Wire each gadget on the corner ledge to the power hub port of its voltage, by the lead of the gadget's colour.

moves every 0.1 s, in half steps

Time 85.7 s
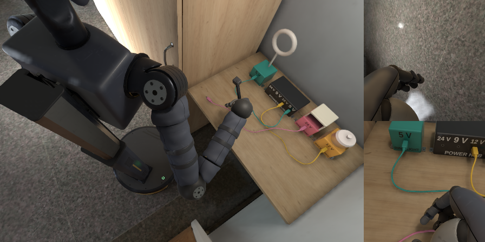C566 R554686353464584540591522535013t515527624i515567626m506544574r490541566l478539560e503658260 L380753384462577449543465416096t515512623i521394624m504394625r487393622l472396602e344670356

R423514536540466487500
R439526531536468491500
R459534525530472495500
R478534516520480500500
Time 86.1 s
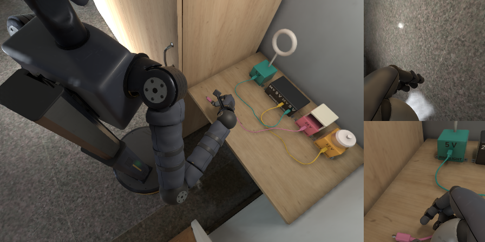C566 R539690361459575552580503559013t515527624i515567626m506544574r490541566l478539560e491657257 L380753384462577449543465416096t515512623i521394624m504394625r487393622l472396602e344670356

R492526510510488500500
R498514504504494500500
R500504500502498500500
hold
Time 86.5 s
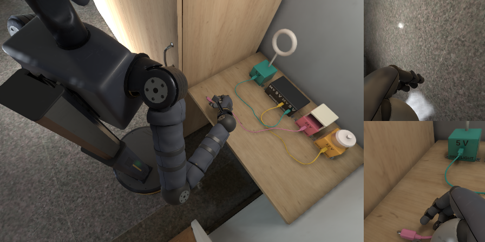C566 R538694362455572553577500564013t515527624i515567626m506544574r490541566l478539560e492656257 L380753384462577449543465416096t515512623i521394624m504394625r487393622l472396602e344670356

R500500500
R500504502
R494510510
R490518514
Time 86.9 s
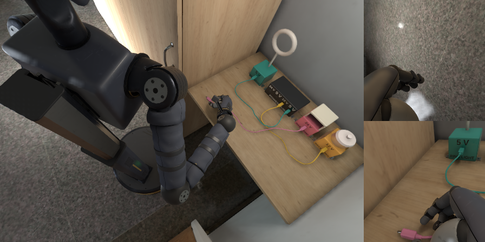C566 R538695363456572553577500564013t515527624i515567626m506544574r490541566l478539560e492657258 L380753384462577449543465416096t515512623i521394624m504394625r487393622l472396602e344670356

R490520514
R492518512
R492514512
R492512508
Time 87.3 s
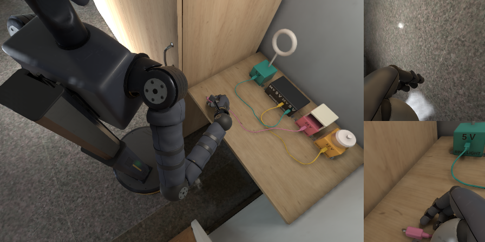C566 R536699366456572553577500564013t515527624i515567626m506544574r490541566l478539560e491660260 L380753384462577449543465416096t515512623i521394624m504394625r487393622l472396602e344670356

hold
R498504500
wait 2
Rt499505500i500495500
Rt499509500
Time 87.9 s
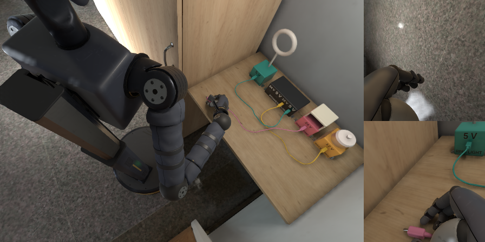C566 R535699366456572554577500564013t516527624i515567626m506544574r490541566l478539560e491660261 L380753384462577449543465416096t515512623i521394624m504394625r487393622l472396602e344670356

Rt499505500i500494500
Rt499504500i500494500
Rt499502499i500496499
Rt500510497i502489496m500500498r500500498l500501498
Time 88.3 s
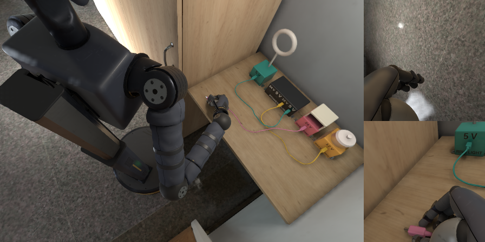C566 R535699366456572554577500564004t516533624i515561626m506544574r490541566l478539560e491660261 L380753384462577449543465416096t515512623i521394624m504394625r487393622l472396602e344670356

Rt501517495i503483494m500500497r500500497l501500497
Rt501519493i503482493m500500497r500500497l501501497
Ri503483494m500500497r500500497l501501497
Rm500500497r500500497
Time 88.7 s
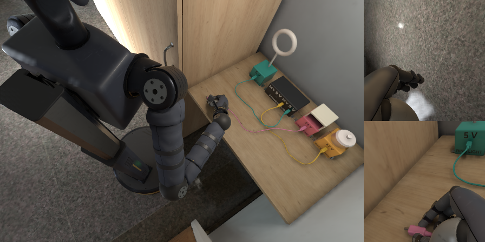C566 R535699366456572553577500564001t516535624i516558625m506544571r490541562l479540556e491660261 L380753384462577449543465416096t515512623i521394624m504394625r487393622l472396602e344670356

Rt500518494m500500497r500500497l500500498
Rm500500497r500500497l500500498
hold
Rt500517494m500500497r500501497l500501498
hold
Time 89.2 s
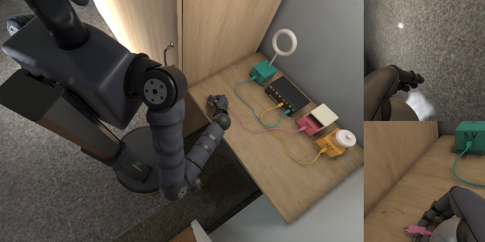C566 R535699366455572553577500564001t517536624i517559626m506544566r490541558l479540553e491660261 L380753384462577449543465416096t515512623i521394624m504394625r487393622l472396602e344670356

Rt500516494i502483493m500500497l500501498
Ri502484494r499501499
hold
hold
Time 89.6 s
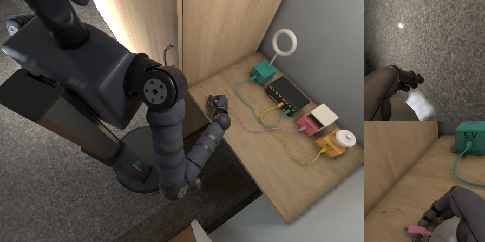C566 R535699366455572553577500564001t517536624i517559625m507544564r490542557l478541551e491660261 L380753384462577449543465416096t515512623i521394624m504394625r487393622l472396602e344670356

R500488500500506500500
R502472500500512500500
R512462498500524500500t501511497i501488496m500501499r500501499
R526460495500536500500t501506498i500493497
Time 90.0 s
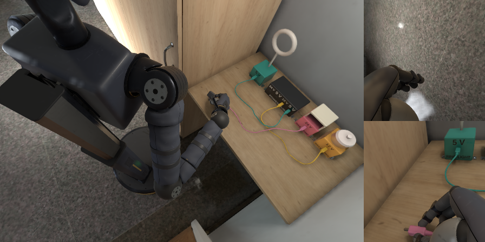C566 R538693366463572559585500553002t515535624i516559625m507545563r490542556l478541551e486661262 L380753384462577449543465416096t515512623i521394624m504394625r487393622l472396602e344670356

R542472497500544500500e455524531
R556488499500550500500i501493498e467526535
R562496499500552500500t501508498e471530545
R564498501500552500500t501510497i502490497e473536557
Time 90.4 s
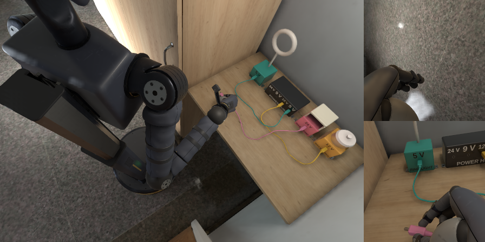C566 R551690366487572569598500518002t516535624i516560625m507545563r490543556l478541551e478667269 L380753384462577449543466416096t515512623i521394624m504394625r487393622l472396602e344670356

R562500501498552498500t501512496i502488496e479538566
R562500501498552498500t501513496i502486495e484540572
R562500501500552500500t501515495i502484494e492538578
R564500501500552500500t502517494i503483494e504534580
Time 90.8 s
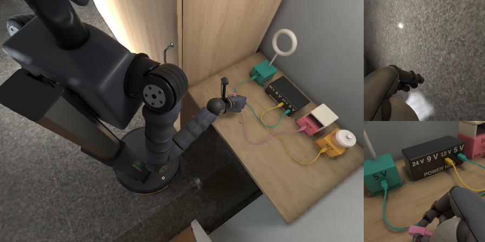C566 R564690366511572569599500484002t516536624i516559625m507545563r490543556l478541551e475675285 L380753384462577449543465416096t515512623i521394624m504394625r487393622l472396602e344670356

R564500503498554500500i503482493e516530580
R562500503498554500500e526528579
R562498503500552500500e538524575
R564498505500552500500e552518571
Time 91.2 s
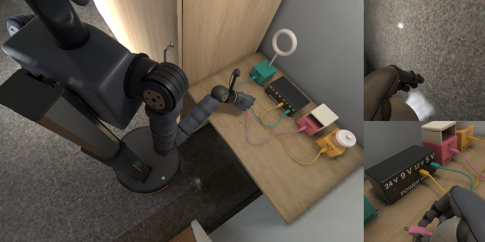C566 R579690366537572559585501447001t516536624i516559625m507545563r490543556l478541551e480681301 L380753384462577449543465416096t515512623i521394624m504394625r487393622l472396602e344670356

R566498505498552500500e563512569 L500500500
R566500509498550500500e573504564
R564502515500544498500t502515495i503485495e581498554
R558504521500534498500t501509497i501491497e583492542
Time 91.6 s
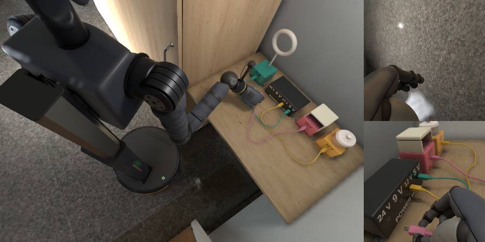C566 R595690368557572540557500418002t516536624i516559625m507545563r490543556l478541551e496682315 L380753384462577449543465416096t515512623i521394624m504394625r487393622l472396602e344670356

R544504519500522500500t501507498i501492498e571488527
R530504515500514500500e554488513
R514502510e530494505
R504500504e510498502
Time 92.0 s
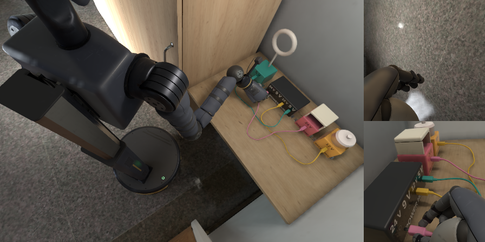C566 R601691370561572534549500413002t516535624i516560626m507545563r490543556l478541551e508680318 L380753384462577449543465416096t515512623i521394624m504394625r487393622l472396602e344670356

hold
hold
R502500502498502502500
R506498504498504502500t501507498i501493498m500500501r500500501
R506498504
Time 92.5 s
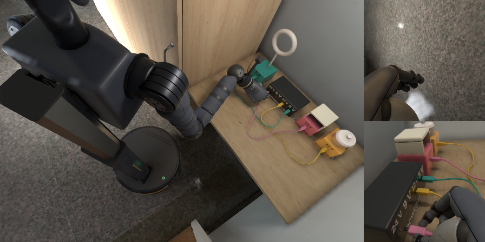C566 R602691371561572533548500412002t516535624i516560626m507545563r490543556l478541551e509680320 L380753384462577449543465416096t515512623i521394624m504394625r487393622l472396602e344670356

R506500504l500500501
R504500502
R504500502
R504500504
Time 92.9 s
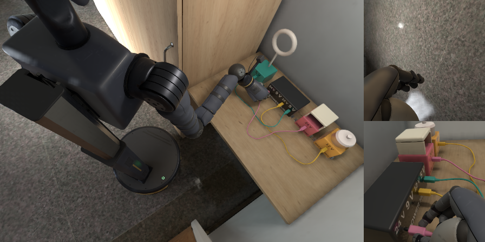C566 R603691371561572533548500412002t516535624i516560626m507545563r490543557l478541552e509680321 L380753384462577449543465416096t515512623i521394624m504394625r487393622l472396602e344670356

R504500504
R504500502
Rt501508498i501491497
Rt502510497i502489496r500500499l501500499
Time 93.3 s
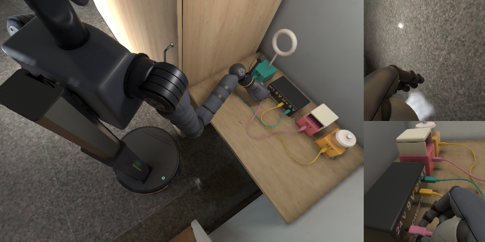C566 R603691371561572533548500412002t515535624i516560626m507545563r490543557l478541552e510679321 L380753384462577449543465416096t515512623i521394624m504394625r487393622l472396602e344670356

R502500502t502512496i502488496
Rt502516495i502485495
R504500504t503519493i503482493m500500499
Ri503481493
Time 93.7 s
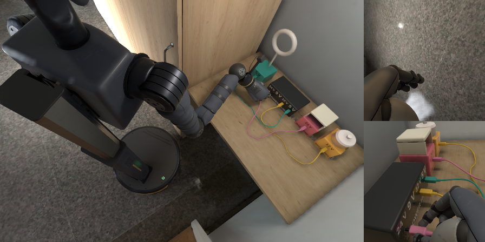C566 R603691371561573533548500412001t515536624i516560626m507545563r490543556l478541551e510679321 L380753384462577449543465416096t515512623i521394624m504394625r487393622l472396602e344670356

R506502506t503517494
Ri503482493
R508502508
Rt504515495i503483494
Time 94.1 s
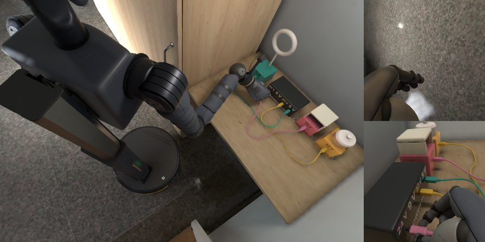C566 R604691372561573532547500412001t514536624i516560625m507545563r490543556l478541551e510679322 L380753384462577449543465416096t515512623i521394624m504394625r487393622l472396602e344670356

R510502510
Ri503484494
R508502510
R510504510
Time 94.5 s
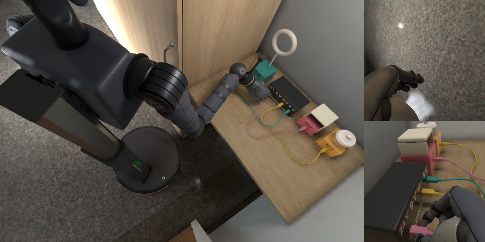C566 R604691372561573532547499412001t515536624i516560626m507545563r490543556l478541551e511679323 L380753384462577449543465416096t515512623i521394624m504394625r487393622l472396602e344670356

hold
Ri503482493
Rt505516494
hold
Rt505517494
R510504510i503480493
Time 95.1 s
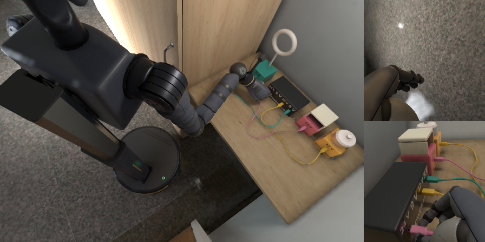C566 R604691372561573532547499412001t514537624i516560625m507545563r490543556l478541551e511679323 L380753384462577449543465416096t515512623i521394624m504394625r487393622l472396602e344670356

R510504512t506518493i504480492
R512504514
R512504514t505517494i503481493
hold
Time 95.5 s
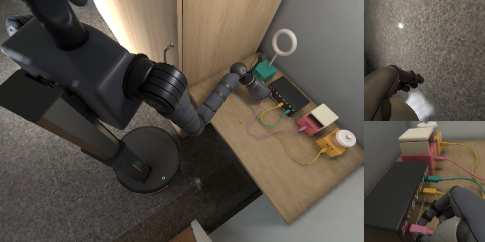C566 R605691373561573532547499412000t515537623i516560626m507545562r490543556l478541551e511679323 L380753384462577449543466416096t515512623i521394624m504394625r487393622l472396602e344670356

Rt505518493i503479492
hold
Rt505517493
Rt505517494i503480492
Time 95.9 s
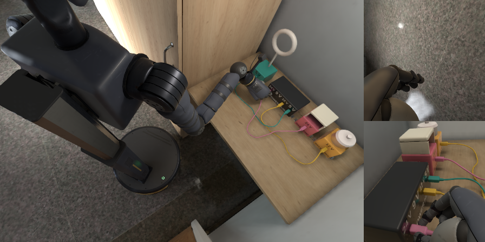C566 R605691373561573532547499412000t516538623i517561626m507545562r490543556l478541551e511679324 L380753384462577449543466416096t515512623i521394624m504394625r487393622l472396602e344670356

hold
R506502508
R502502504
R500502500
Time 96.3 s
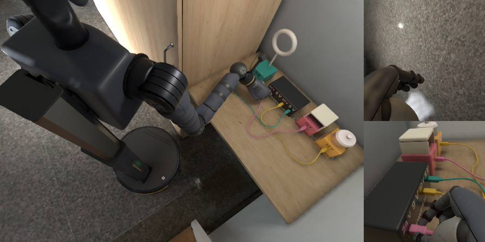C566 R605691373561573532547499412000t516537624i517560626m507545562r490543556l478541551e511679323 L380753384462577449543465416096t515512623i521394624m504394625r487393622l472396602e344670356

R498502498
R498500498i502479491
R498500500t503516494i501481493r500501499
Rt502510497i500487496
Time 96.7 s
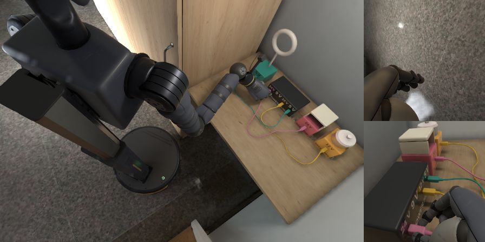C566 R604691373561572533548500412001t518536624i516560625m507545562r490543556l478541551e510679322 L380753384462577449543465416096t515512623i521394624m504394625r487393622l472396602e344670356

Rt502507498i501491498
Rt502507498i501491498
Rt501503499i501496499
R500502500t500500499i500500499
Rt500499500i500502500
R500500500t500498500i499503500
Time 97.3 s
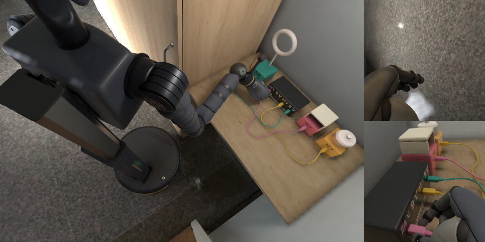C566 R604691373561572533548500412003t517535624i516561626m507545562r490543556l478541551e510679322 L380753384462577449543465416096t515512623i521394624m504394625r487393622l472396602e344670356

R494490496t500496500i499504500
R484480492t499494500i499504499m500499504r500498504l500500502
R476470485l500499503
R473462475502502498500t498497500i500501500m500499508r500498507l501498506e489504476
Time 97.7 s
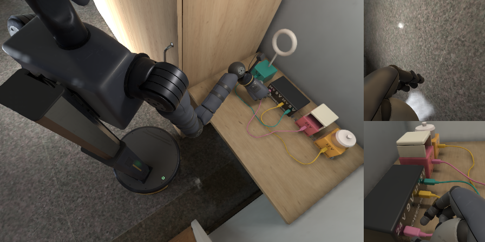C566 R601687371561572533548500412011t517529624i515566625m507544565r490541559l478541553e508680321 L380753384462577449543465416096t515512623i521394624m504394625r487393622l472396602e344670356

R491472454504500494500m500500505
R515488434506498490500r500500504l500500503
R530500421508498486500m499500502r500500502l500500502
R538508417508498486500m499500502r500500502l500500502e490494424
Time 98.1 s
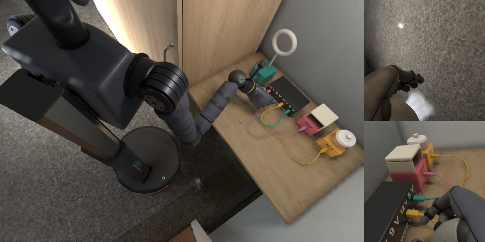C566 R603684358565567536548500412012t515528624i515566625m507544571r490541564l479540558e506680309 L380753384462577449543465416096t515512623i521394624m504394625r487393622l472396602e344670356

R540510417508498486500m500500502e492490426
R542510421508498486500m500500502e491488434
R543516443506498488500m500500502e499490458
R543522469504500492500m500500502e510492484
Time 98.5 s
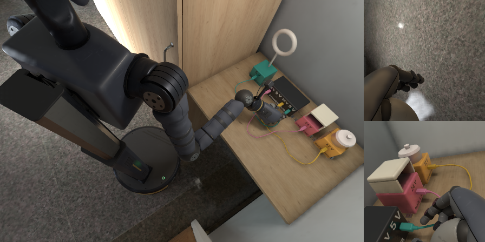C566 R612686342571558541550500413012t515528624i515566625m506543573r490541565l479540559e505678295 L380753384462577449543465416096t515512623i521394624m504394625r487393622l472396602e344670356

R538524493
R532522509
R524520515
R520518514
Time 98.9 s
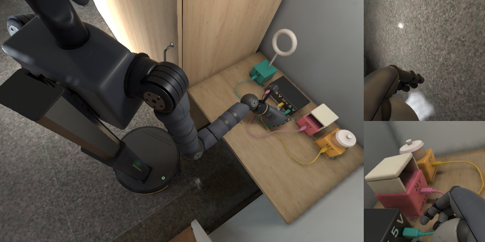C566 R619690342572556541550500413012t515528624i515566625m506543574r490541565l479540559e508677298 L380753384462577449543465416096t515512623i521394624m504394625r487393622l472396602e344670356

R512510508
hold
R500500502r500499501
hold
hold
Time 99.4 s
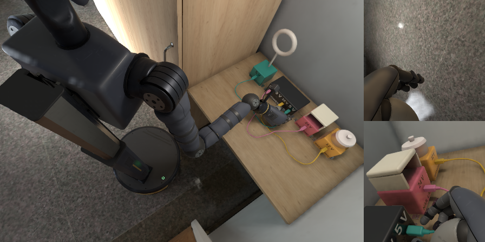C566 R621692343572556541550500413012t515528624i515566625m506543574r490540566l479540559e510677300 L380753384462577449543465416096t515512623i521394624m504394625r487393622l472396602e344670356

hold
R502500498502498500500t500504500i501495500
hold
R502498498500498500500t500504500i500495500
Rt500503500i500495500
